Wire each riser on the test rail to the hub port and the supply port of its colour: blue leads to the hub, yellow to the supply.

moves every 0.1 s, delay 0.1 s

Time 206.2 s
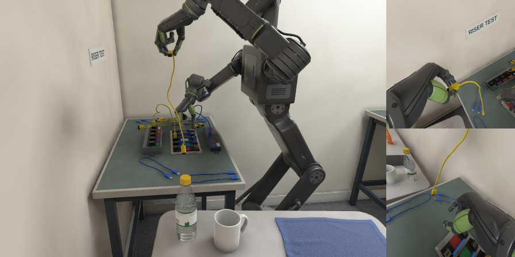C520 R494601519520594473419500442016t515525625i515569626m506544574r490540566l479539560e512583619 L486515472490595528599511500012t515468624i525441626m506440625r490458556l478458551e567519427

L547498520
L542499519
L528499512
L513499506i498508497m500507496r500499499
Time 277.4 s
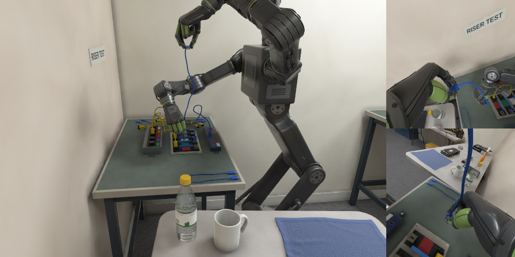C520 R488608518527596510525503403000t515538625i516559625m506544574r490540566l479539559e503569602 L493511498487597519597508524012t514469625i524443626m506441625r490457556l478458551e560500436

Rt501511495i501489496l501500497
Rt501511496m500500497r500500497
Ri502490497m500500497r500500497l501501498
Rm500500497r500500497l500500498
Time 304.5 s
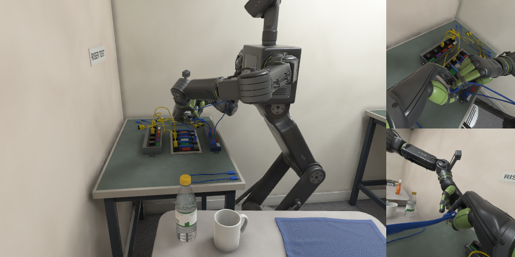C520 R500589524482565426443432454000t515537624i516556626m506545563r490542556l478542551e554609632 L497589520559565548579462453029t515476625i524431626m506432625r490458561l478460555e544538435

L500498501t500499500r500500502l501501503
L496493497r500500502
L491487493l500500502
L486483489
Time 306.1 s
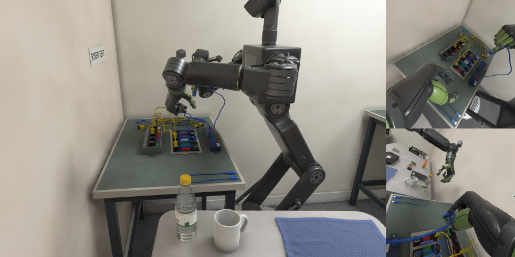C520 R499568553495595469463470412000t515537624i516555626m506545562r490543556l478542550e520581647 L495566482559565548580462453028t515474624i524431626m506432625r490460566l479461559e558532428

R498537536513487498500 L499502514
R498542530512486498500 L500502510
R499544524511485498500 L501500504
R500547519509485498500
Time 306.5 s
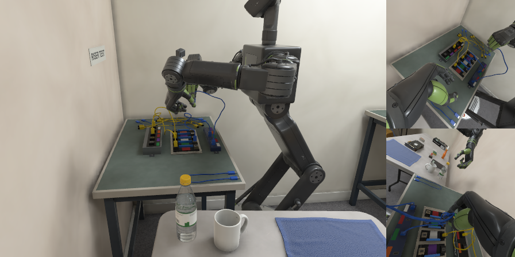C520 R498585568502599487482488402000t515537624i516555626m506545562r490543556l478542550e528581656 L494567485560565548579462453028t515474624i524431626m506432625r490460566l479461559e556532429

R499548515508485498500
R499546510506485498500
R500541507505487498500
R500535504503492499500
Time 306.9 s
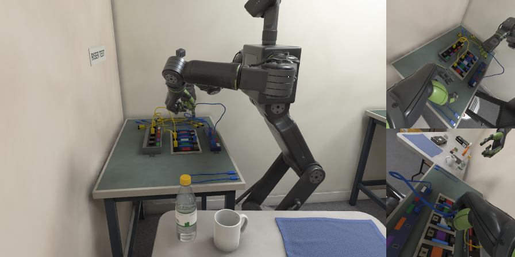C520 R498606574507600499504499400000t515537624i516555626m506545562r490543556l478542550e531584657 L494567485559565548579462453028t515474624i524431626m506432625r490460566l479461559e557532429

R500528501501496500500 L501499501
R501517495
R502507489
R502502485
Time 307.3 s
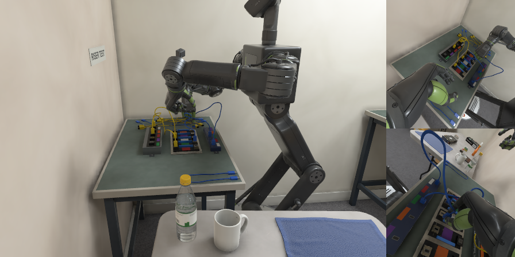C520 R498616574508600502509501400000t515537624i516555626m506545562r490543556l478542550e532587654 L494567485559565548579462453028t515474624i524431626m506432625r490460566l479461559e556532429

R502501485
R502502490
R501502495
R501502499
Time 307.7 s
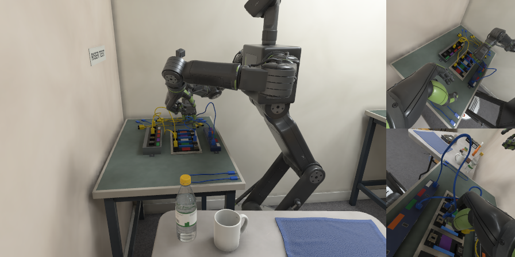C520 R499618568507600502509501400000t515537624i516555626m506545562r490543556l478542550e531588651 L494567485559565548579462453028t515474624i524431626m506432625r490460566l479461559e556532429

hold
R501500501
R501500501
hold
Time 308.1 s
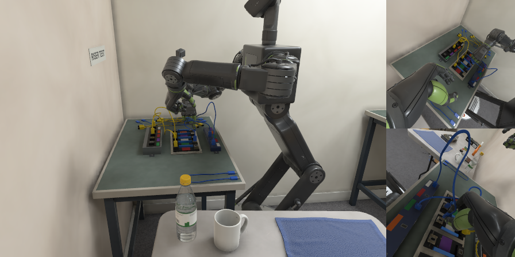C520 R499618568507600502509501400000t515537624i516555626m506545562r490543556l478542550e531588651 L494567485559565548579462453028t515474624i524431626m506432625r490460566l479461559e556532429

hold
R501507503497500501500
R500514505495499502500
R500512504496499501500
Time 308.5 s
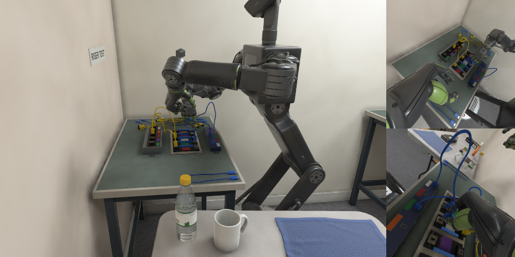C520 R499621568507600499510499400000t515537624i516555626m506545562r490543556l478542550e534589652 L494567485559565548579462453028t515474624i524431626m506432625r490460566l479461559e556532429

R500506502
hold
R501501500
hold
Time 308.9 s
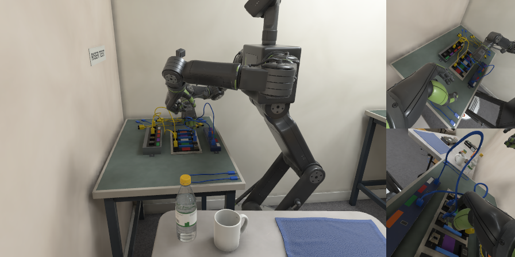C520 R499624569506600497510496401000t515537624i516555626m506545562r490543556l478542550e535590653 L494567485559565548579462453028t515474624i524431626m506432625r490460566l479461559e556532429

hold
hold
hold
R501491501500501501500
R501484501500502501500
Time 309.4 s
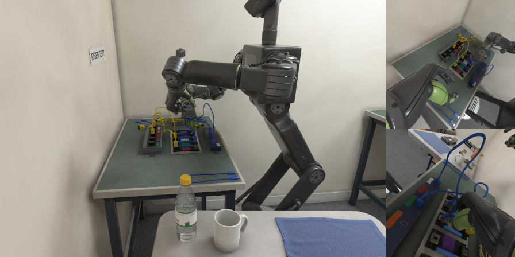C520 R499623569506600497510496401000t515537624i516555626m506545562r490543556l478542550e535590653 L494567485559565548579462453028t515474624i524431626m506432625r490460566l479461559e556532429

R501486501
R502493500
hold
hold
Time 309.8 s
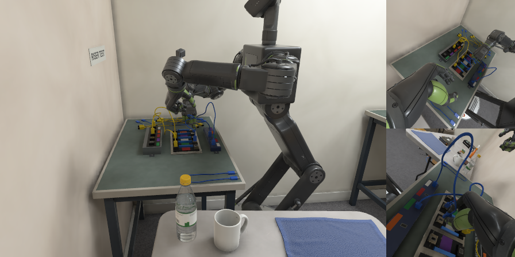C520 R499619568505600497509496400000t515537624i516555626m506545562r490543556l478542550e534589653 L494567485559565548579462453028t515474624i524431626m506432625r490460566l479461559e556532429

hold
hold
hold
R500505501
R499511501
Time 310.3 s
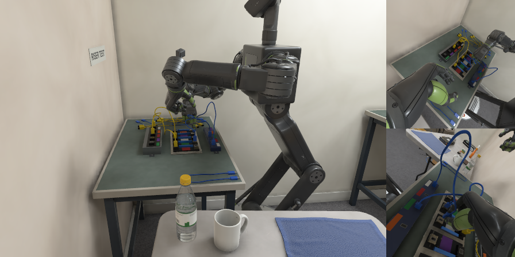C520 R499620568505600497509496400000t515537624i516555626m506545562r490543556l478542550e534589653 L494567485559565548579462453028t515474624i524431626m506432625r490460566l479461559e556532429

R500511501
R501507501
hold
hold
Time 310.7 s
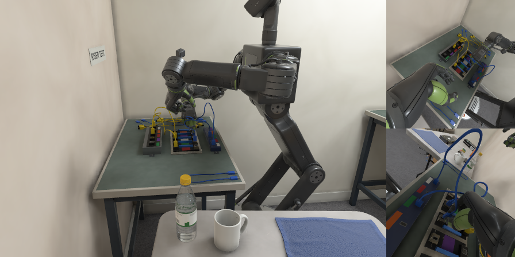C520 R499624569505600497509496400000t515537624i516555626m506545562r490543556l478542550e535590653 L494567485559565548579462453028t515474624i524431626m506432625r490460566l479461559e556532429

R500499501
hold
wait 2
R501500501499500499500
R502501501
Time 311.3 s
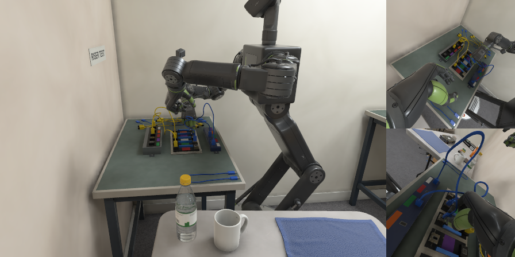C520 R498624569506600497509496400000t515537624i516555626m506545562r490543556l478542550e535590653 L494567485559565548579462453028t515474624i524431626m506432625r490460566l479461559e556532429

R502502501
R501503501
R500503501
R501503501
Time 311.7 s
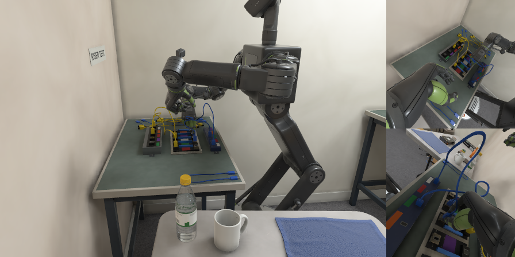C520 R499625569506600496509495400000t515537624i516555626m506545562r490543556l478542550e536590653 L494567485559565548579462453028t515474624i524431626m506432625r490460566l479461559e556532429

hold
R501501501
hold
hold
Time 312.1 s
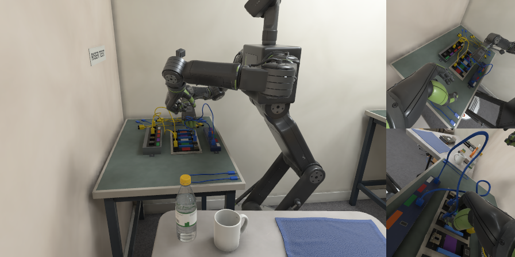C520 R499625569506600496509495400000t515537624i516556626m506545562r490543556l478542550e536591653 L494567485559565548579462453028t515474624i524431626m506432625r490460566l479461559e556532429

Rt502515495i503485494m500500501r500501501l500500501
Rt503523491i505476489r500500501
R501502501t503528488i505472486
R502504501l501500500
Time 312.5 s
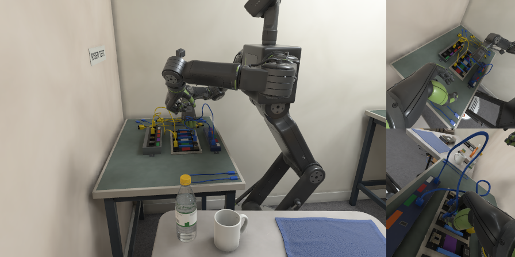C520 R499625569506600496509495400000t515537624i516555626m506545563r490543556l478542551e536591653 L494567485559565548579462453028t515474624i524431626m506432625r490460566l479461559e556532429

R502505501r500501499
R502506501t504528487m500500499
hold
hold
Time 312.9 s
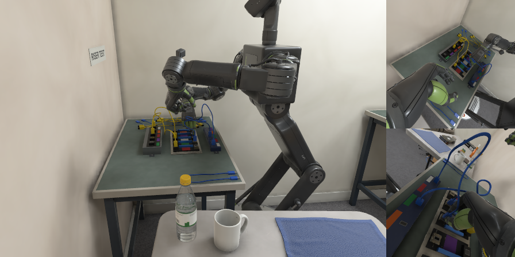C520 R499626568506600496509495400000t515538624i517555626m506545563r490543556l478542551e536591653 L494567485559565548579462453028t515474624i524431626m506432625r490460566l479461559e556532429

hold
hold
R502504502t505534482i507464479
Rt505536480i507463477
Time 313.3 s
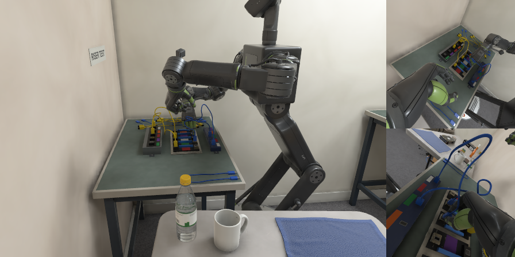C520 R499626568506600496509495400000t515538624i517555626m506545562r490543556l478542551e536591653 L494567485559565548579462453028t515474624i524431626m506432625r490460566l479461559e556532429

R502506502
R502507502i508462477
R503508503
R503508503
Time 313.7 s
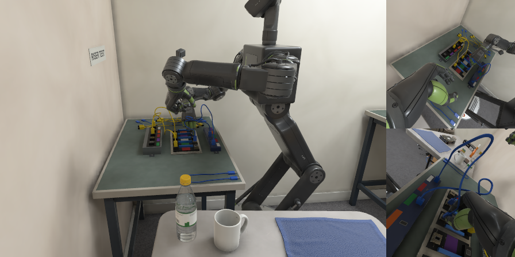C520 R499627569506600495509495400000t515539624i516556626m506545562r490543556l478542551e537591653 L494567485559565548579462453028t515474624i524431626m506432625r490460566l479461559e556532429

hold
R502507502
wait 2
R502502501
R501498501501499500500
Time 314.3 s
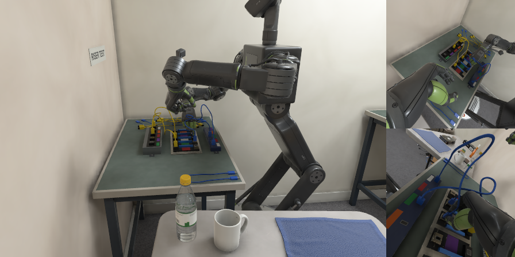C520 R499627569506600496509495400000t514539624i516556626m506545562r490543556l478542551e537591653 L494567485559565548579462453028t515474624i524431626m506432625r490460566l479461559e556532429

R501498500
R501497501
R501497501
hold
hold
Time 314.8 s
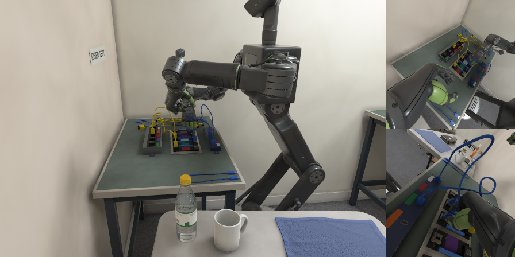C520 R499627569506600496509496401000t514539624i516556626m506545562r490543556l478542551e536591653 L494567485559565548579462453028t515474624i524431626m506432625r490460566l479461559e556532429

R501498501
R501500501
Rt504525488i506472485m500500502r500499502l500499501
Rt501504497i501494496m500498507r500499503l501499503
Rt500488500i499510499m500497508r500498508l501498507
Rt501486501i499513500m500499508r500498507
Rt501486501i499513500l500499504
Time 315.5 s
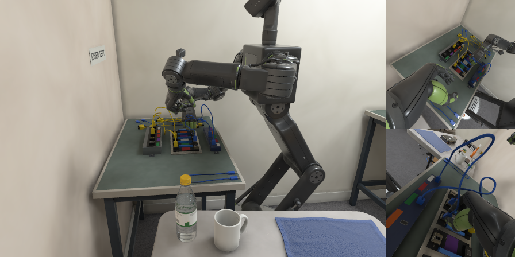C520 R499627569506600496509496401003t515533623i516560625m506543570r490541562l479540556e537591653 L494567485559565548579462453028t515474624i524431626m506432625r490460566l479461559e556532429

Rt500494501i499506501m500500502r500500502l500500502
Rt500499500i500501500m500500502r500500502l500500501
R501498500t500502500
R501492500
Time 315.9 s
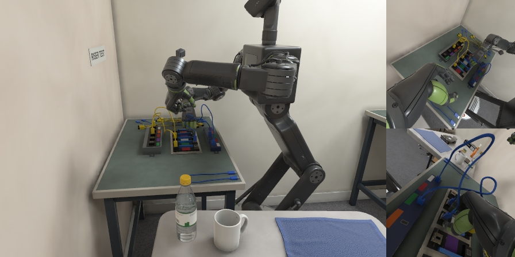C520 R499627569506600496509496401017t515524624i515569625m507543574r490540566l478540559e536591653 L494567485559565548579462453028t515474624i524431626m506432625r490460566l479461559e556532429

R501485500t500501500i500499500
R499476501
R497469501
R494462502
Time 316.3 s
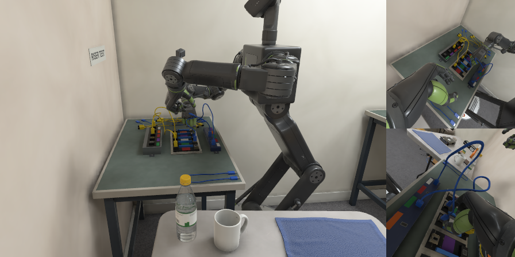C520 R498620569506600496509496401015t515525624i515569625m507543574r490540566l478540559e533588653 L494567485559565548579462453028t515474624i524431626m506432625r490460566l479461559e556532429

R493456503
R493453507e481486497
R494453511
R495457513
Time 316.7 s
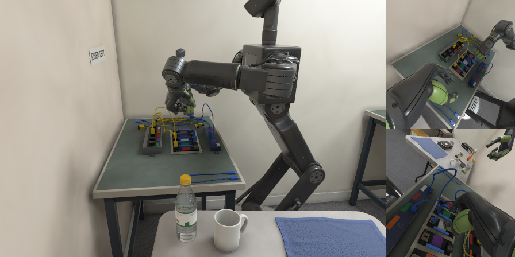C520 R495601570506600496509496400015t515525624i515569625m507543574r490540566l478540559e526582653 L494567485560565548579462453028t515474624i524431626m506432625r490460566l479461559e556532429

R496463514
R497477510
R499489505
hold
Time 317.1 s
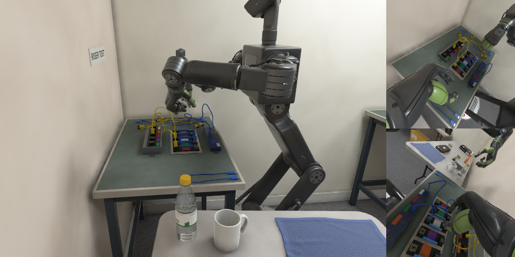C520 R493588575506600496509496400015t515525624i515569625m507543574r490540566l478540559e523577654 L494567485559565548579462453028t515474624i524431626m506432625r490460566l479461559e556532429

hold
hold
hold
B499500501
B492498506
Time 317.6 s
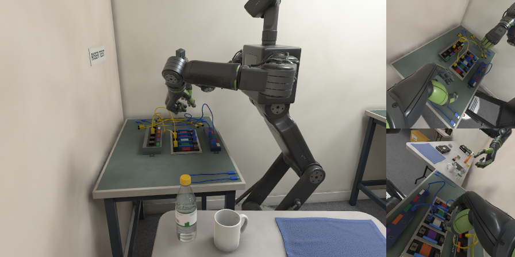C520 R493588575506600496509496400015t515525624i515569625m507543574r490540566l478540559e522577654 L494567485559565548579462453028t515474624i524431626m506432625r490460566l479461559e557532429

B480493516
B467488528
B455484538
B447481544
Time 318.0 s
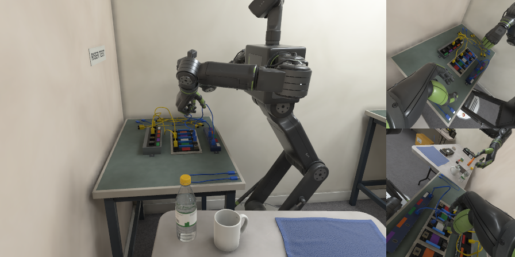C520 R504588573507600497516496401015t515525624i515569625m507543574r490540566l478540559e528577655 L511567484556565552583462459028t515474624i524431626m506432625r490460566l479461559e580532432

B443479547
B444479547
B449481543
B458485536
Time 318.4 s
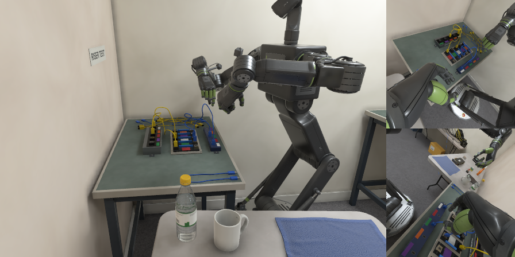C520 R526588574506600497530496405015t515525624i515569625m507543574r490540566l478540559e537577657 L546566487548565559588462471028t515474624i524431626m506432625r490460566l479461559e618532444

B469489527
B483494515
hold
hold
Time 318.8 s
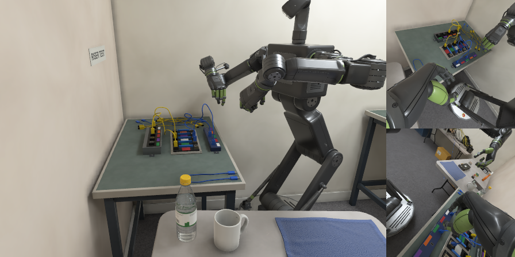C520 R534588575506600498535496406015t515525624i515569625m507543574r490540566l478540559e540577658 L559566489544565562589462475028t515474624i524431626m506432625r490460566l479461559e632532450

hold
hold
hold
hold
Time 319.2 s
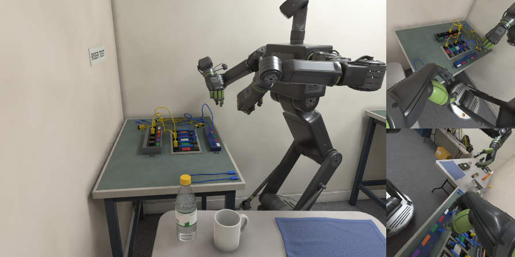C520 R532588574507600498535496406015t515525624i515569625m507543574r490540566l478540559e540577658 L557567488545565562589462475028t515474624i524431626m506432625r490460566l479461559e632532449

hold
hold
hold
hold
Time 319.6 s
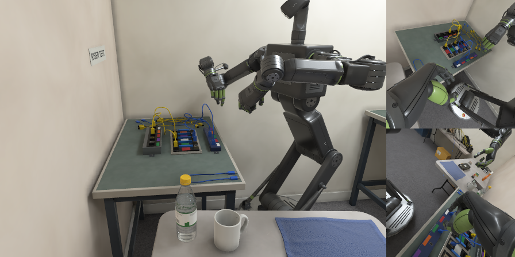C520 R533588574507600498535496406015t515525624i515569625m507543574r490540566l478540559e540577658 L557567488545565562589462475028t515474624i524431626m506432625r490460566l479461559e632532450

L502486501496493499500
L501473501492486498500
L494465501488480497500
L486469500486476496500
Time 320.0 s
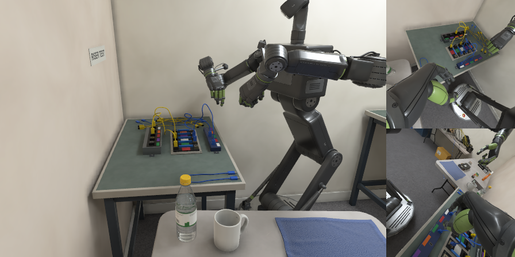C520 R533588574507600498535496406015t515525624i515569625m507543574r490540566l478540559e540577658 L556558488536570562591458495028t515474624i524431626m506432625r490460566l479461559e635528449

L480495500484474496500
L478525500484473496500
L482542500485473496500
L486545500485473496500e487498502
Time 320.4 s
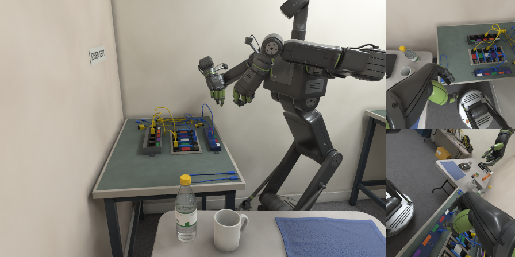C520 R533588574507600498535496406015t515525624i515569625m507543574r490540566l478540559e540577658 L546565487517582555581456540028t515474624i524431626m506432625r490460566l479461559e632525450

L489546501484472496500e482497503
L490546502483472496500e473500505
L492548502484472496500e466502508
L492548502484473496500e460504511
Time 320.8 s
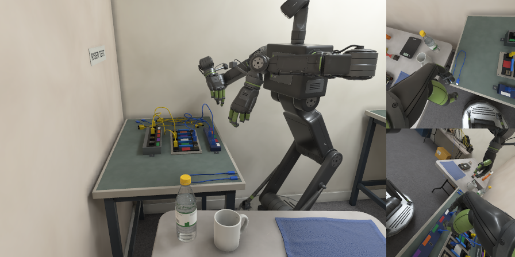C520 R533588574507600498535496406015t515525624i515569625m507543574r490540566l478540559e540577658 L541586486504592538554466577028t515474624i524431626m506432625r490460566l479461559e621525452

L494548502484472496500
L495548503484472496500
L496547503484473497500
L497545503484474497500
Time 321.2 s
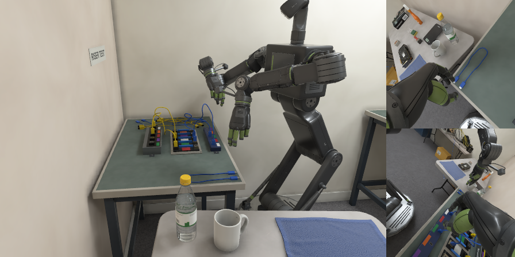C520 R533588574507600498535496406015t515525624i515569625m507543574r490540566l478540559e540577658 L538608486499599516517485597028t515474624i524431626m506432625r490460566l479461559e601531460

L499538503487478497500
L500530502491483497500
L500522501494489499500
L501515500497495500500
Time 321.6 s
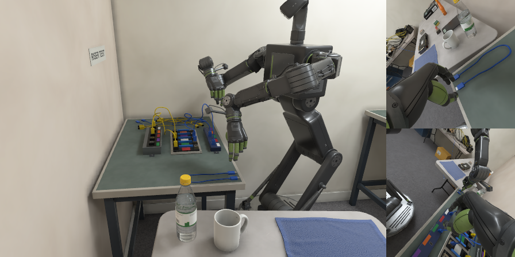C520 R533588574507600498535495406015t515525624i515569625m507543574r490540566l478540559e540577658 L538622486501600500491500600028t515474624i524431626m506432625r490460566l479461559e589540470

L501508500499498500500
L501503500
hold
hold
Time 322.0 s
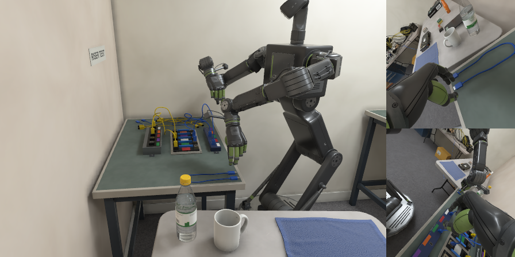C520 R533588574507600498535495406015t515525624i515569625m507543574r490540566l478540559e540577658 L538624486501600500489501599028t515474624i524431626m506432625r490460566l479461559e588542471

hold
hold
hold
L501499499
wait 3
L502510493499500501500
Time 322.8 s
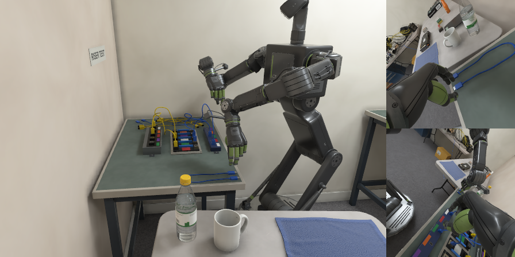C520 R533588574507600498535495406015t515525624i515569625m507543574r490540566l478540559e540577658 L538624486501600500489500599028t515474624i524431626m506432625r490460566l479461559e588542470

L503521487499500502500
L503523490499500502500
L501518496
L501512500
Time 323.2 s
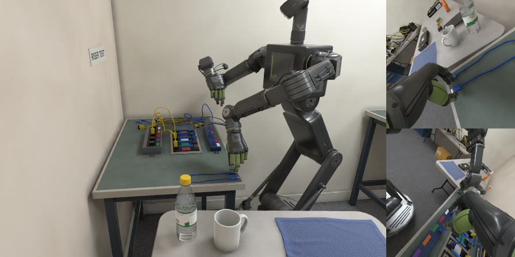C520 R533588574507600498535496406015t515525624i515569625m507543574r490540566l478540559e540577658 L538632482499600498489502599028t515474624i524431626m506432625r490460566l479461559e589546470

L501506500
L501502501
hold
Lt500501500
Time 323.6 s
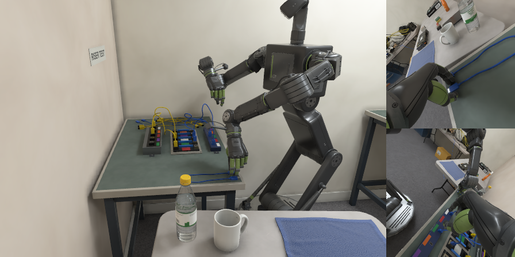C520 R533588574507600498535495406015t515525624i515569625m507543574r490540566l478540559e540577658 L538635482498600498489502599027t515474624i524431626m506432625r490460566l479461559e588547471

Lt500496500i500506499m500505500
hold
Li500506500m500505500
Lt500495500i500504500m500505500
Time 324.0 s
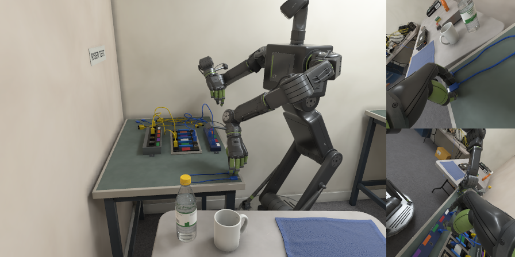C520 R533588574507600498535495406015t515525624i515569625m507543574r490540566l478540559e540577658 L538635483498600498490501599020t515472624i524437625m506437625r490460566l479461559e588547471

Li500504500m500505500
Lt500495500i500505500m500505500
Lt500499500i500505500m500503500
Lt501496499i500501500m500501499
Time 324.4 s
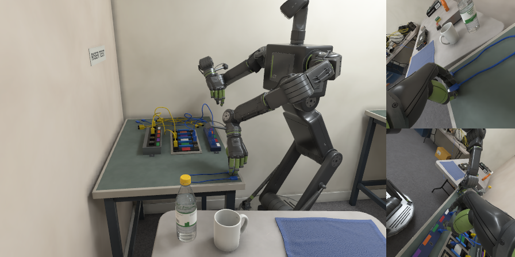C520 R533588574507600498535495406015t515525624i515569625m507543574r490540566l478540559e540577658 L538635482498600498489501599015t515471625i524442626m506441626r490460566l479461559e588547471

Lt501490497i499502498m500503498r500500499l500499499
Lt502485496i499504498m500505498r500500497l501500497
Lt501485496i499505498m500506498l501499497
Li499506498m499506497r500500497
Lm499507497r500500497l501499498
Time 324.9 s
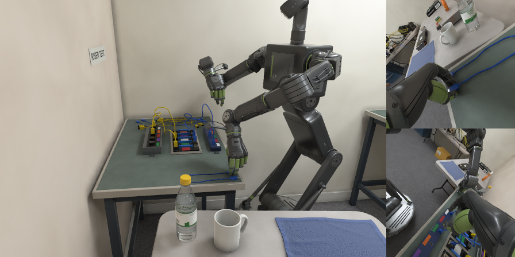C520 R533588574507600498535495406015t515525624i515569625m507543574r490540566l478540559e540577658 L538635483498600498489501599013t515469624i524441625m507441625r490460563l479460556e588547471

Ll500500498
Lm500506497r500500497l500500498
R499499499500501500500 L501499499
R488499494501507498500 L501493499r500499497l500499498
R475499488501513497500 L501484499
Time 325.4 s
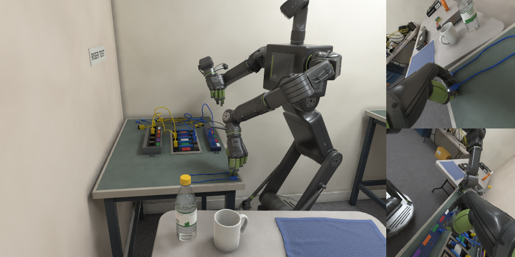C520 R532588574507600498533495406015t515525624i515569625m507543574r490540566l478540559e540577657 L538635482499600498489502599013t515469624i524441625m507441625r490460559l479460554e589547471

R463499481501519495500 L501471500498503502500
R456498477502522494500 L503461499496506503500r500499499l500499498
R454498473501524494500 L504452498494509504500
R455498470501525494500 L504447498493511506500
